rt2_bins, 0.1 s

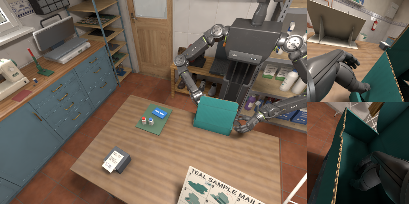R 435 -92 865, 0 0 -100, 34 94 0, 23, tips 12 21 104, 18 56 105, 3 57 105, -10 57 102, -23 59 92. L 492 98 993, 11 -84 -53, -99 -13 0, 51, tips 14 -6 105, 18 -70 105, 3 -70 105, -11 -71 102, -23 -72 92. Base. Camera 1219 45 1832, -55 -43 -71, -53 84 -9

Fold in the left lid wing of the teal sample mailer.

0 128 128 128 128 128 128 193 128 128 128 128 128 128 128 128 128 128 128 128 128 128 128 128 128 128 128 128 128 88 128 127 128 128 128 128 128 128 128 128 128 128 128 128 128 128 128 128
